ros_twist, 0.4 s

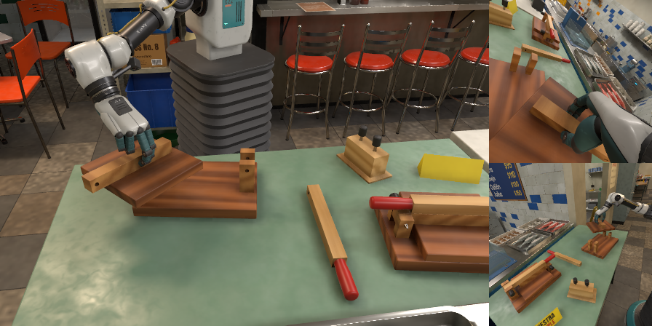R 509 -517 1000, 4 -2 -100, 95 31 4, 24, tips 15 28 124, 24 67 125, 6 67 125, -10 42 56, -22 42 51. Base. Camera 1242 -712 1479, -69 45 -57, 54 84 0

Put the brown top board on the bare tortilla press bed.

twist: {linear: {x: -0.005, y: 0.141, z: 0.021}, angular: {x: 0.01, y: -0.14, z: -0.93}}
gripper: {position: 0.009}
thumb: {thumb_x: 0.000, thumb_y: 0.000, thumb_z: 0.000}
index: {index_x: 0.000, index_y: 0.000, index_z: 0.000}
middle: {middle_x: 0.000, middle_y: 0.000, middle_z: 0.000}
ring: {ring_x: 0.000, ring_y: 0.000, ring_z: 0.000}
little: {little_x: 0.000, little_y: 0.000, little_z: 0.000}
cmd_vel: {linear: {x: 0.000, y: 0.000}, angular: {z: 0.000}}
